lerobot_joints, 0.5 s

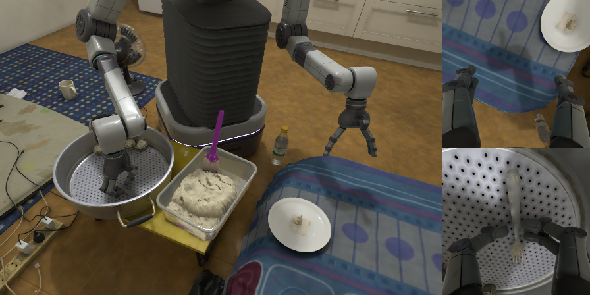R joints 6 31 -4 98 26 -70 61, 442 -469 262, 2 -3 -100, 62 -79 4, 21, tips 0 -20 129, 12 18 130, -12 18 130. L joints 24 3 -10 102 2 -74 75, 638 251 372, 37 -7 -93, -41 -91 -10, 126, tips 0 75 146, 12 -74 147, -12 -74 147. Torso joints 17. Camera 1085 -425 994, -67 31 -68, 38 92 5
{"right_j1.pos": 5.9, "right_j2.pos": 30.8, "right_j3.pos": -4.3, "right_j4.pos": 97.7, "right_j5.pos": 25.5, "right_j6.pos": -69.9, "right_j7.pos": 60.7, "right_grip.pos": 17, "right_thumb_x.pos": 0.0, "right_thumb_y.pos": -19.8, "right_thumb_z.pos": 129.4, "right_index_x.pos": 11.5, "right_index_y.pos": 18.2, "right_index_z.pos": 130.2, "right_middle_x.pos": -11.5, "right_middle_y.pos": 18.1, "right_middle_z.pos": 130.2, "left_j1.pos": 23.9, "left_j2.pos": 3.0, "left_j3.pos": -10.2, "left_j4.pos": 101.9, "left_j5.pos": 1.8, "left_j6.pos": -73.6, "left_j7.pos": 75.3, "left_grip.pos": 100, "left_thumb_x.pos": 0.0, "left_thumb_y.pos": 74.9, "left_thumb_z.pos": 145.6, "left_index_x.pos": 11.5, "left_index_y.pos": -74.1, "left_index_z.pos": 146.6, "left_middle_x.pos": -11.5, "left_middle_y.pos": -74.0, "left_middle_z.pos": 146.6, "t1.pos": 16.6}

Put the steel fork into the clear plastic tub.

{"right_j1.pos": 6.6, "right_j2.pos": 30.5, "right_j3.pos": -4.8, "right_j4.pos": 96.1, "right_j5.pos": 25.3, "right_j6.pos": -69.0, "right_j7.pos": 60.4, "right_grip.pos": 17, "right_thumb_x.pos": 0.0, "right_thumb_y.pos": -19.8, "right_thumb_z.pos": 129.5, "right_index_x.pos": 11.5, "right_index_y.pos": 18.4, "right_index_z.pos": 130.3, "right_middle_x.pos": -11.5, "right_middle_y.pos": 18.4, "right_middle_z.pos": 130.3, "left_j1.pos": 23.9, "left_j2.pos": 3.0, "left_j3.pos": -10.2, "left_j4.pos": 101.9, "left_j5.pos": 1.8, "left_j6.pos": -73.6, "left_j7.pos": 75.3, "left_grip.pos": 100, "left_thumb_x.pos": 0.0, "left_thumb_y.pos": 74.5, "left_thumb_z.pos": 145.9, "left_index_x.pos": 11.5, "left_index_y.pos": -74.1, "left_index_z.pos": 146.5, "left_middle_x.pos": -11.5, "left_middle_y.pos": -74.1, "left_middle_z.pos": 146.5, "t1.pos": 16.6}
